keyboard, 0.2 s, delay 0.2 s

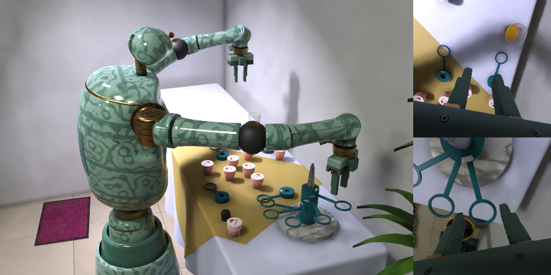R 405 737 1175, 0 100 0, 70 0 72, 50. L 145 622 1956, 0 100 -1, 98 0 18, 30. Base. Camera 928, -1 43 90, 100 2 0

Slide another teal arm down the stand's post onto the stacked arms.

B 4 39 3.8
